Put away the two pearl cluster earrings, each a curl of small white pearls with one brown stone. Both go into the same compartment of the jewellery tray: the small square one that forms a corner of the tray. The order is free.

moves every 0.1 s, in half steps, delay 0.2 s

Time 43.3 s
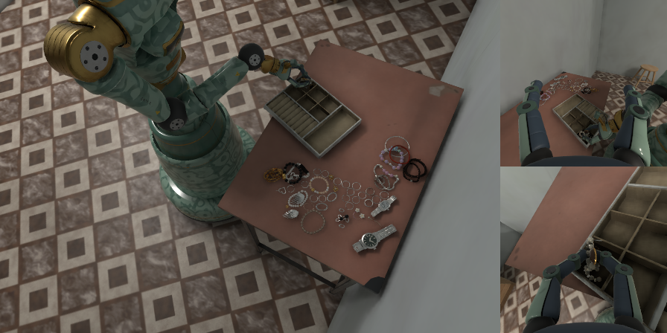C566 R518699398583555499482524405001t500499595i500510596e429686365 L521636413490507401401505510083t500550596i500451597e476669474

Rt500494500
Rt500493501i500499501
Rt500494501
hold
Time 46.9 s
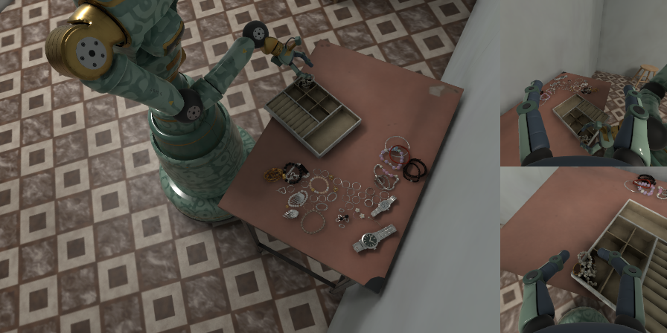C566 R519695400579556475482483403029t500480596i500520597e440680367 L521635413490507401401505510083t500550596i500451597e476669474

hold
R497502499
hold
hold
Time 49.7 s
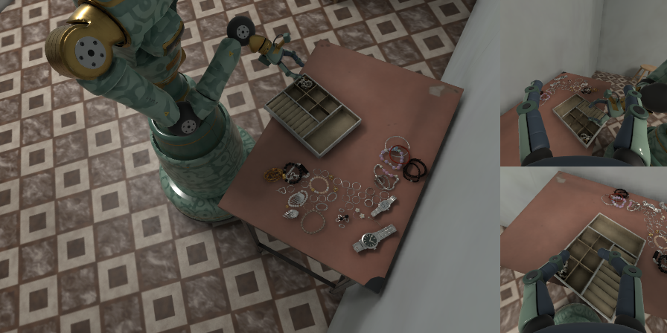C566 R512678389579556475482483403029t500480596i500520597e438681359 L521636413490507401401504510083t500550596i500451597e476669474

hold
hold
hold
hold
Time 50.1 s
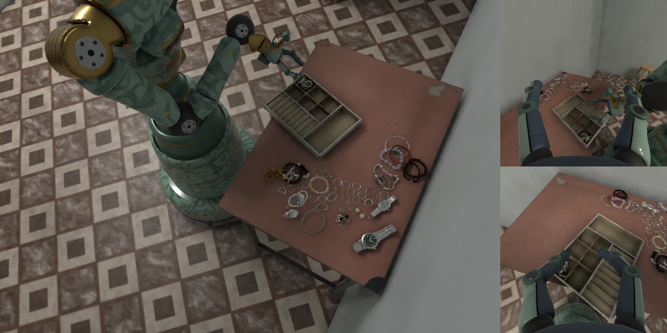C566 R511677389579556475482482403029t500480596i500520597e438681359 L521636413490507401401504510083t500550596i500451597e476669474

hold
hold
hold
hold
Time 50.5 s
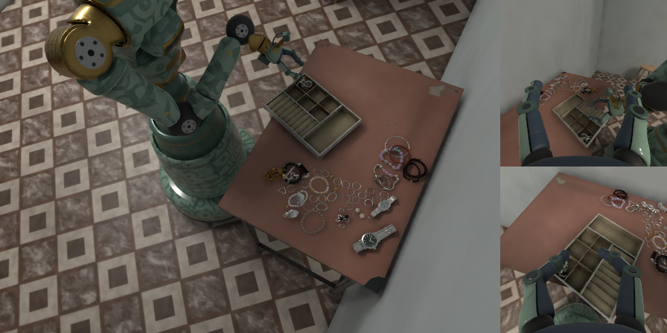C566 R511678389579556475482482403029t500480596i500520597e438681359 L521636413490507401401504510083t500550596i500451597e476669474

hold
hold
hold
hold
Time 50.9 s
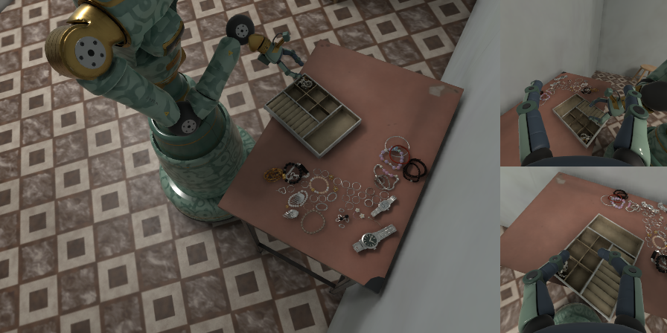C566 R511678389579556475482482403029t500480596i500520597e438681359 L521636413490507401401505510083t500550596i500451597e476669474

hold
hold
hold
hold
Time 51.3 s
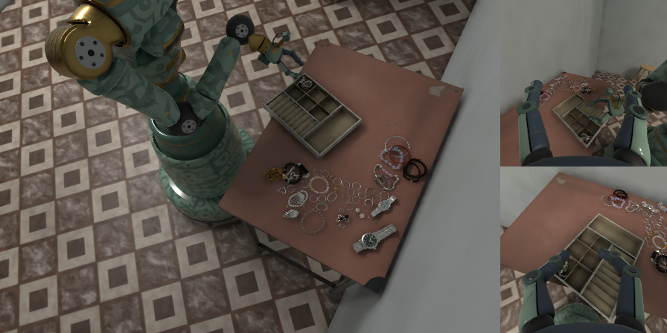C566 R511678389579556475482482403029t500480596i500520597e438681359 L521636413490507401401504510083t500550596i500451597e476669474

done
